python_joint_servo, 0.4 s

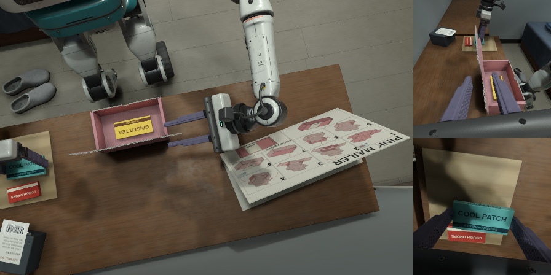R joints 86 60 -89 107 -101 83 -125, 488 -298 58, 18 -2 -98, 13 99 0, 113. L joints 103 39 -114 52 -12 88 -85, 556 168 226, -16 -85 -50, -98 9 16, 40. Torso joints 288. Camera 705 211 997, -15 5 -99, 29 96 0
right.servo_j([1.500, 1.043, -1.545, 1.865, -1.761, 1.443, -2.174])
right.gripper.move(0.113)
left.servo_j([1.795, 0.674, -1.990, 0.901, -0.210, 1.530, -1.480])
left.gripper.move(0.040)
torso.move(0.288)

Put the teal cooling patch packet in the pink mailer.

right.servo_j([1.560, 0.907, -1.496, 1.995, -1.715, 1.563, -1.950])
right.gripper.move(0.108)
